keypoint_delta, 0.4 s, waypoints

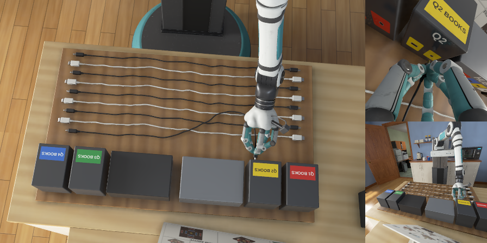R 235 1345 351, -9 68 -73, -93 22 31, 6, tips 0 -9 143, 9 -3 143, 5 7 142, -4 14 145, -11 -8 145. Base. Camera 1412, 0 95 31, 100 0 0

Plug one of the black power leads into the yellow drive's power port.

R499501488494500502504498499t500508495i488504492m493490492r506482489l516510489 B500500500
